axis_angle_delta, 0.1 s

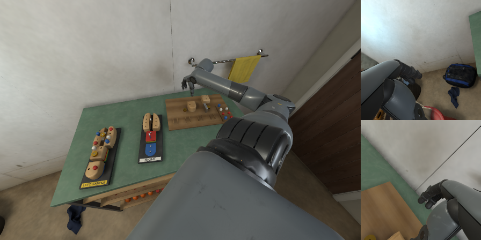R 464 -619 143, 0 1 -100, 92 -38 0, 75, tips 16 1 124, 28 92 125, 6 92 124, -13 40 66. L 414 443 356, 0 0 -100, -100 0 0, 96, tips 17 13 122, 29 -106 123, 6 -107 125, -18 -107 121. Base. Head -52 50. Camera 97 -61 630, 39 -51 -77, -79 -61 0

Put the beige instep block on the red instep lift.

right position: -2.2 -6.0 -0.8; rotation: -0.07 0.01 -1.00 9.5; gripper: 7.5; thumb: 0.0 0.0 0.0; index: 0.0 0.0 0.0; middle: 0.0 0.0 0.0; ring: 0.0 0.0 0.0
left position: 0.0 0.0 0.0
base: 0.0 0.0 0.0
